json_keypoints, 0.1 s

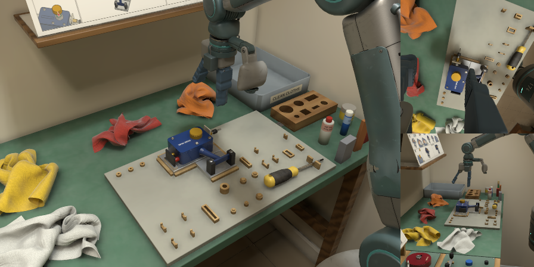R 591 -148 184, 0 0 -100, -99 12 0, 89. Base. Camera 13 436 695, 59 -53 -60, -66 -75 0
{"arm": {"points": [590.2, -147.8, 304.0, 644.9, -154.3, 184.2, 536.3, -141.0, 183.8]}, "base": [0.0, 0.0, 0.000]}

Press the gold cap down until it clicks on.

{"arm": {"points": [599.3, -151.5, 286.3, 654.2, -158.0, 166.5, 545.1, -144.7, 166.2]}}
